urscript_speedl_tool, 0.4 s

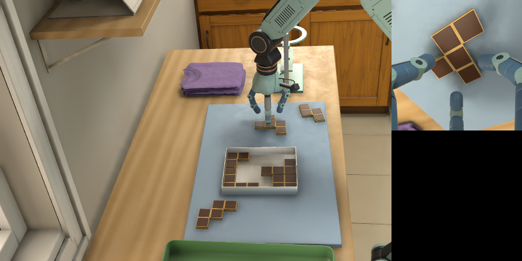R 113 947 1341, 0 100 0, -92 0 -40, 58, tips 0 -37 147, 32 19 146, -32 18 146. Base. Camera 1868, -7 59 80, 99 12 0

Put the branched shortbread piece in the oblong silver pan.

speedl(in_tool([0.003, -0.007, 0.051, 0.00, 0.00, -0.02]), a=5)
rq_move(151)
set_thumb([0.000, 0.000, 0.000])
set_index([0.000, 0.000, 0.000])
set_middle([0.000, 0.000, 0.000])
set_base([0.000, 0.000, 0.000])
